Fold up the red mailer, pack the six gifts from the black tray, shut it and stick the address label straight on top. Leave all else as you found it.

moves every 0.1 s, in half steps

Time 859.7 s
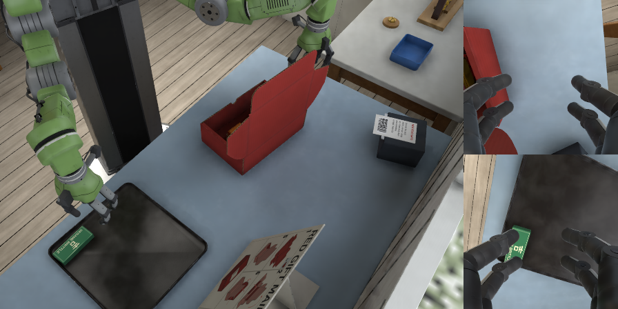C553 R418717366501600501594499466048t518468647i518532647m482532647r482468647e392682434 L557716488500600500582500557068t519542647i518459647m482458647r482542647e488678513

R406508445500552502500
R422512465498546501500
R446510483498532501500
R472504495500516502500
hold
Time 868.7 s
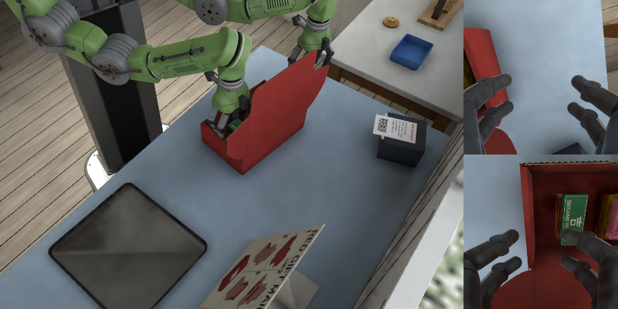C553 R498714428501600500572499569048t518468647i518532647m482532647r482468647e429677451 L557716488500600500582500557068t519542647i518459647m482458647r482542647e487678513

R418482388t500512500i500488500m500488500r500511500
R417482390t500509500i500491500m500491500r500509500
R417482392t500505498i500493498m500493498r500507498
R420484395t500502500i500498500m500497500r500502500
R427484402t500501500i500498500m500498500r500501500
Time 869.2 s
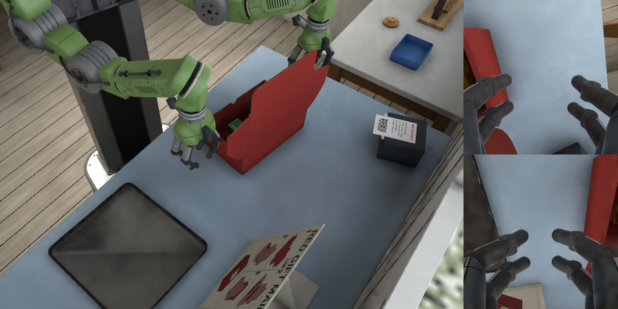C553 R478710400500600501572499569026t518479646i518521646m482521646r482478646e418674441 L557716488500600500582500557068t519542647i518459647m482458647r482542647e487678513

R436486417t500505499i500494499m500494499r500506499
R448488434t500502500i500498500m500498500r500501500
R465494457t500501500i500498500m500497500r500502500
Rt500499501i500502501m500502501r500499501e485462501
R495498497
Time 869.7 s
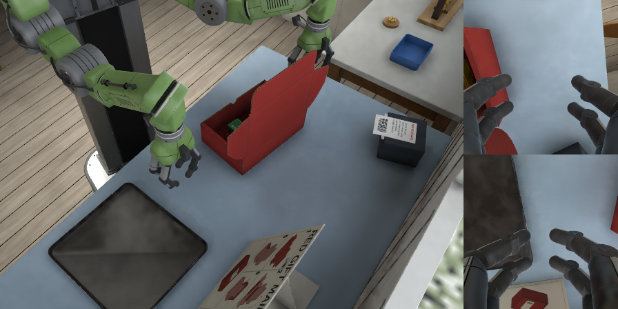C553 R469708388500600500572500569021t518481646i518518646m482518647r482481646e414672435 L557716488500600500582500557068t519542647i518459647m482458647r482542647e487678513

Re490466508
Re490466508
hold
hold
B495506504
B487517512
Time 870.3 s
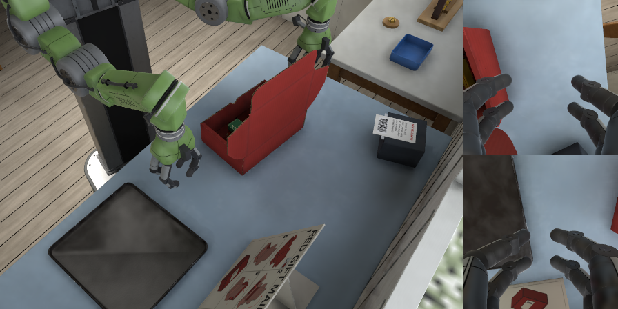C553 R469708388500600500572500570022t518481647i518519647m482519647r482480647e414672436 L557716489500600500582500557068t519542647i518459647m482458647r482542647e488678514

B477530520
B470540526
B464547530
R502496509498500500500 B462549533
B464546531
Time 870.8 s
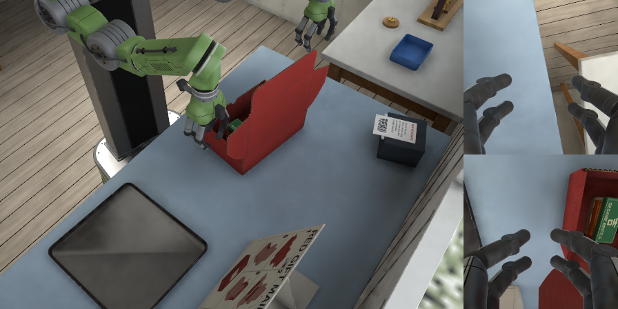C553 R488707420500600500565500576022t518481647i518519647m482519647r482480647e428672462 L566717528500600500576500565068t519542647i518459647m482458647r482542647e494678545

R495500495 B469540527
B476531521
B485520514
hold
hold
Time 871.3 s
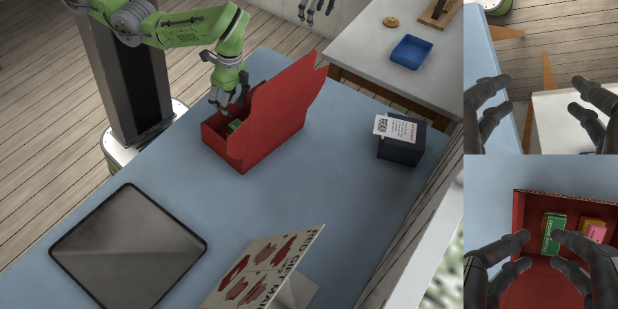C553 R498707442500600500560500580022t518481647i518519647m482519647r482480647e437672479 L569716555500600500572500569068t519542647i518459647m482458647r482542647e497678567

hold
hold
hold
hold
hold
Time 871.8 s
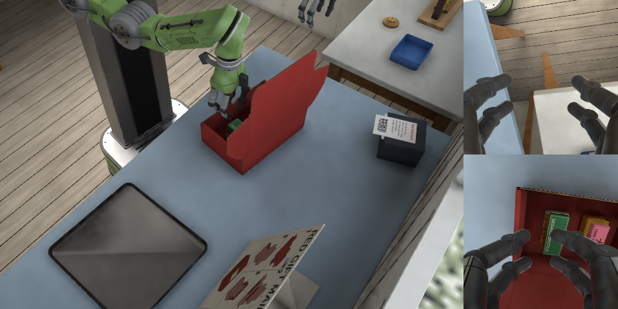C553 R498708441500600500560500580022t518481647i518519647m482519647r482480647e436672479 L569716554500600500572500569068t519542647i518459647m482458647r482542647e497678567

hold
hold
hold
R489484487503478497500 L489484471498516501500t500499500i500501500m500501500r500499500
R482464473506456491500 L480470440495534505500t500493500i500507500m500507500r500493500
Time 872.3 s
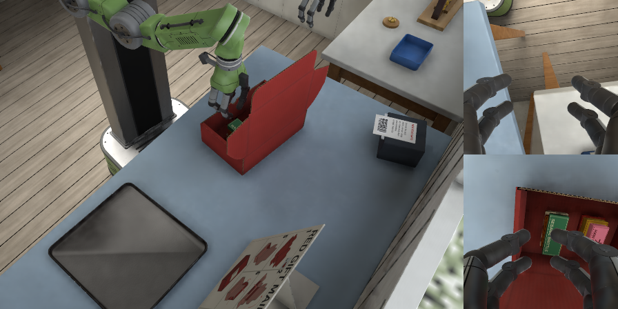C553 R498707440501600501556499583022t518481647i518519647m482519647r482480647e436671479 L569716552499600500574501567067t519542647i518459647m482458647r482542647e497677567

R473446457507436487500 L471456405492550506500t500488500i500512500m500512500r500488500
R468438445508424483500 L464450384490558506500t500488500i500512500m500512500r500488500
R471432433507418481500 L462444376486564505500t500488500i500512500m500512500r500488500
R477432425505414479500 L462444374484568506500t500488500i500512500m500512500r500488500
R495442419504412476500 L463444372482572506500t500498499i500503499m500504499r500496499
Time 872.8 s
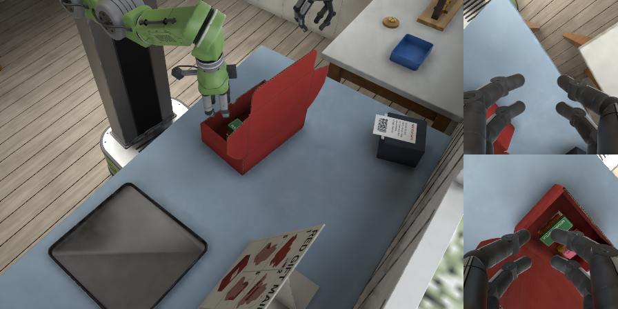C553 R492692426512599511492489599022t518481647i518519647m482519647r482480647e433657469 L560703524492599493597509521032t519524647i518475647m482475647r482525647e498665559

R513458419500414473500 L462444374481574504500t500493498i500510497m500510497r500490497
R528478426498424473500 L464444374479574501500t500497500i500503500m500504500r500496500
R534492436497434477500 L466444375477572501500t500496499i500505499m500505499r500495499
R532500452496454483500 L475448373477568501500t500501501i500498501m500498501r500502501
R528502468497474487500e520470470 L492454371478564499500t500499500i500502500m500502500r500498500
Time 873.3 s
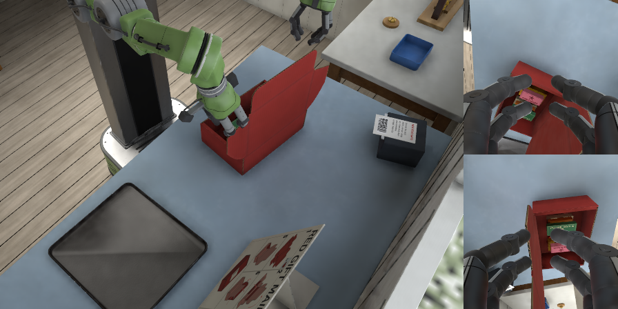C553 R498686408520595522434496575022t518481647i518519647m482519647r482480647e438645453 L551690491483597485590509457021t519519645i518482645m482482645r482518645e504654545

R516502483498490493500 L519468379478556497500t500494498i500509497m500509497r500491497
L542482395480546497500t500499500i500501500m500501500r500499500
L552496422486528499500t500496499i500506498m500506498r500494498
L550500446490514498500t500503502i500494503m500494503r500505503
L531502474i500495502m500495502r500505502
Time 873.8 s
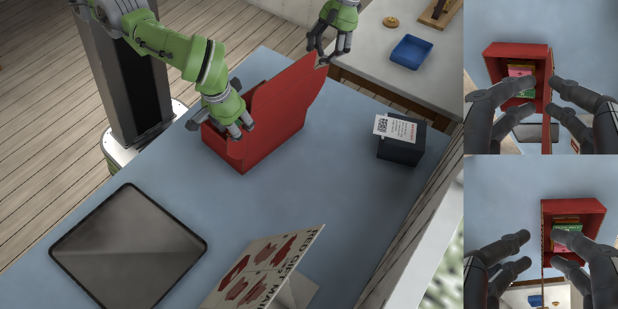C553 R501687406522595522431499572022t518481647i518519647m482519647r482480647e439642451 L560686466476595481569503428013t519516645i518486645m482486645r482514645e518646528

hold
hold
Lt500501500
L500498502
hold
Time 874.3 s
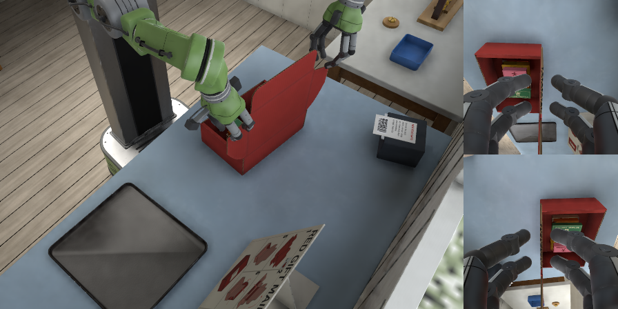C553 R501686406522595522431499572022t518481647i518519647m482519647r482480647e439642451 L561686465477595479569501428022t519519647i518481646m482481646r482519646e519646527

R501500502
R501502504
hold
hold
hold
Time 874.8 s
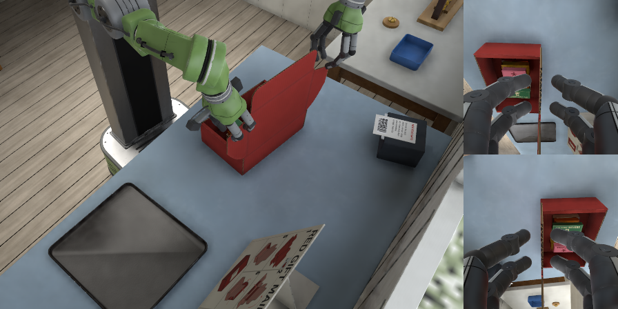C553 R501687406522595522431499572022t518481647i518519647m482519647r482480647e439643451 L561686464477595479569501428022t519519647i518481646m482481646r482519646e519646527

hold
R501508506t500505500i500495500m500495500r500505500 L496510501t500495500i500505500m500505500r500495500
R502520509498500500500 L492522498
R502528511t500505500i500494500m500494500r500505500 L490528498t500495500i500505500m500505500r500495500
R502526511t500505500i500494500m500494500r500505500 L488526499498500500500t500495500i500505500m500505500r500495500
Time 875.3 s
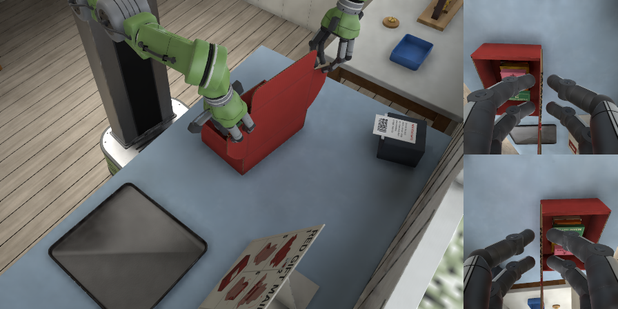C553 R502691407522595522431500572011t518487647i518514647m482514647r482485647e439645452 L560691464477595479569501428011t519514647i518486646m482486647r482514647e518649527

R504526511499500498500t500505500i500494500m500494500r500505500 L488526499t500495500i500505500m500505500r500495500
R504524511t500505500i500494500m500494500r500505500 L488524499t500495500i500505500m500505500r500495500
R500516508t500505500i500494500m500494500r500505500 L492514498t500495500i500505500m500505500r500495500
Rt500505500i500495500m500495500r500505500 Lt500495500i500505500m500505500r500495500
R498500501t500500499i500499500m500499500r500505500 Lt500499500i500501500m500502500r500499500
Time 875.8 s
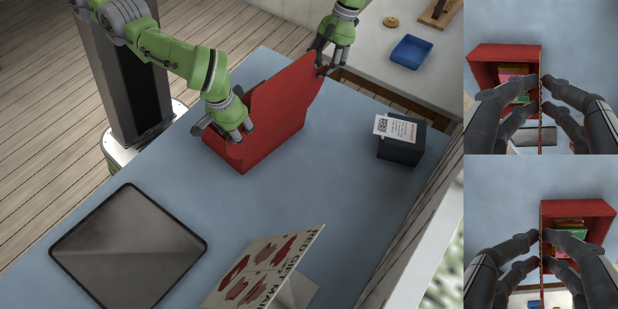C553 R503695409523595521431501572000t518492648i518508648m482508648r482491647e439649454 L559695463478595478569500428000t519507647i518491647m482492647r482509647e517653528

Rt500510495i500484492m500485492r500514493 L497502503500496498500t500491495i500515493m500514493r500486493
R497502505500512500500t500520489i500471482m500471482r500527484 L495502505500486498500t500481489i500528483m500527483r500473483
R491502510500528500500t500527483i500463473m500463473r500535474 L490504508500472500500t500474484i500536475m500535475r500464475
R488502518500546500500t500526484i500464475m500464474r500534476 L483502512500456500500t500475484i500534476m500534476r500466477
R487502521500558500500m500464475 L478502515500442500500
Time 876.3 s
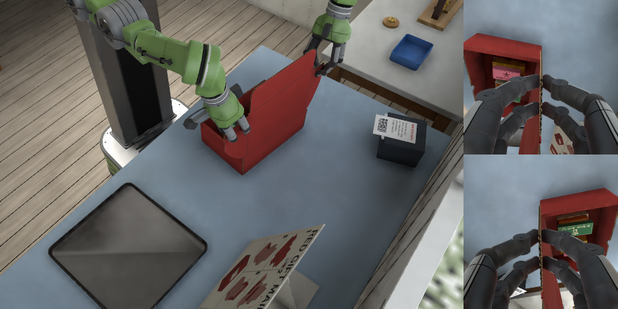C553 R501696411527595515449501586000t518494646i518506646m482506646r482494646e436654457 L557695464484595474584499446000t519506646i518494646m482494646r482506645e514658530

R487500528502568500500r500533477 L474502514500430502500t500476485r500467478
R491502531502576499500 L471500509500424502500m500533477
R494502532502584499500 L468500507500418502500
R500500535502588500500 L465502502500412502500
R504500536502590500500 L466500496500410502500
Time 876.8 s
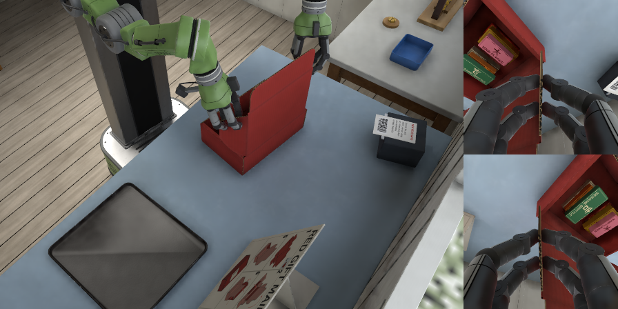C553 R500696417531595494516501599000t518494646i518506646m482506646r482494646e431668469 L550695466505595469599499514000t519506646i518494645m482494646r482506645e502671536

R511500533502590500500 L467500492500410502500
R513500530502586500500 L468500486500416500500
R516500527500580500500 L473500483500420500500
R517500523500572498500 L478500482500428502500
R516500518500562498500 L481500483500438502500
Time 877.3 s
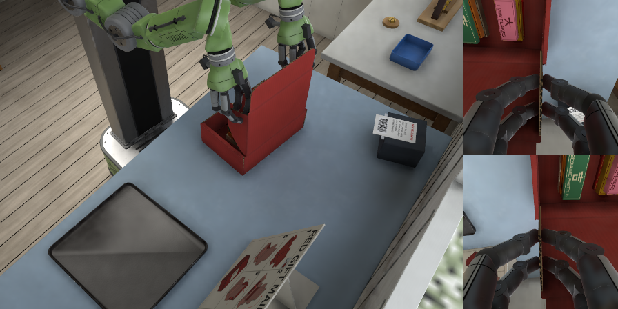C553 R503696423521595476576500565000t518494646i518506646m482506646r482494646e434672477 L544695463523595479567500574000t519506646i518494646m482494645r482507645e494676532

R515500514502552500500 L485500486500450500500
R512500511502540500500 L488500489500462500500
R507500506500522500500 L493500494500478500500
R501500502500504500500 L496500499500496500500
R494500499500482500500 L501500506500518500500
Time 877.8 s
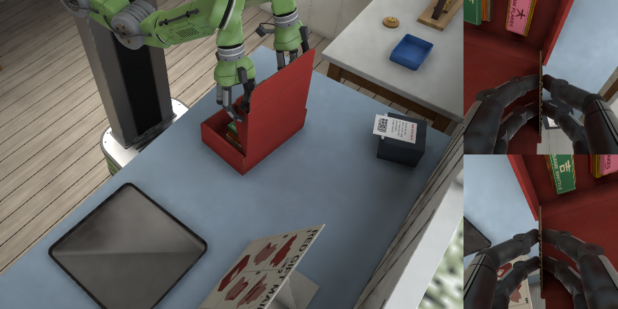C553 R505696424515595472588500547000t518494646i518506646m482506646r482494646e438671478 L543695461528595485550500587000t519506646i518494646m482494645r482507645e493675529

R489500495500464500500 L505500512500536502500
R482500489500444500500 L510500517500556500500
R479500483500428500500 L516500520500572500500
R480500479500420500500 L522500520500580500500
R483500475500422500500t500519489i500472483m500472483r500527484 L525500516500580500500
